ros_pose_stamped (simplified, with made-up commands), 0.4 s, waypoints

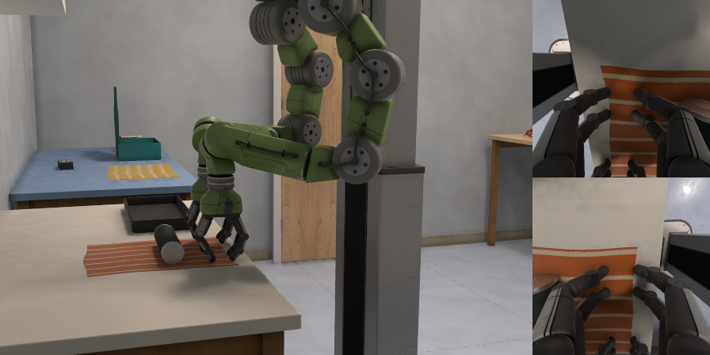R 283 -93 15, 0 0 -100, -100 1 0, 33, tips 18 -25 146, 18 25 146, -18 25 146, -18 -25 146. L 286 65 14, 0 0 -100, 100 -2 0, 30, tips 18 24 146, 18 -22 146, -18 -23 146, -18 23 146. Base. Camera 545 1453 407, -25 -96 -15, -97 25 0
right_pose: {position: {x: 0.2830, y: -0.0934, z: 0.0146}, orientation: {x: -0.702, y: 0.712, z: -0.001, w: 0.001}}
right_gripper: {position: 0.0331}
right_thumb: {thumb_x: 0.0184, thumb_y: -0.0245, thumb_z: 0.1464}
right_index: {index_x: 0.0184, index_y: 0.0246, index_z: 0.1463}
right_middle: {middle_x: -0.0184, middle_y: 0.0247, middle_z: 0.1463}
right_ring: {ring_x: -0.0184, ring_y: -0.0247, ring_z: 0.1462}
left_pose: {position: {x: 0.2856, y: 0.0654, z: 0.0143}, orientation: {x: 0.712, y: 0.702, z: 0.000, w: 0.003}}
left_gripper: {position: 0.0295}
left_thumb: {thumb_x: 0.0185, thumb_y: 0.0236, thumb_z: 0.1460}
left_index: {index_x: 0.0184, index_y: -0.0219, index_z: 0.1455}
left_middle: {middle_x: -0.0184, middle_y: -0.0226, middle_z: 0.1459}
left_ring: {ring_x: -0.0184, ring_y: 0.0226, ring_z: 0.1458}
base: {forward: 0.0000, left: 0.0000, turn_left: 0.000}

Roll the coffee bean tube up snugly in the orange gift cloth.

right_pose: {position: {x: 0.2842, y: -0.0938, z: 0.0115}, orientation: {x: -0.699, y: 0.715, z: -0.001, w: 0.001}}
right_gripper: {position: 0.0258}
right_thumb: {thumb_x: 0.0184, thumb_y: -0.0208, thumb_z: 0.1463}
right_index: {index_x: 0.0184, index_y: 0.0205, index_z: 0.1462}
right_middle: {middle_x: -0.0184, middle_y: 0.0205, middle_z: 0.1462}
right_ring: {ring_x: -0.0184, ring_y: -0.0208, ring_z: 0.1461}
left_pose: {position: {x: 0.2872, y: 0.0658, z: 0.0117}, orientation: {x: 0.709, y: 0.705, z: -0.001, w: 0.001}}
left_gripper: {position: 0.0229}
left_thumb: {thumb_x: 0.0185, thumb_y: 0.0190, thumb_z: 0.1465}
left_index: {index_x: 0.0184, index_y: -0.0188, index_z: 0.1465}
left_middle: {middle_x: -0.0184, middle_y: -0.0210, middle_z: 0.1463}
left_ring: {ring_x: -0.0184, ring_y: 0.0200, ring_z: 0.1463}
base: {forward: 0.0000, left: -0.0006, turn_left: 0.000}
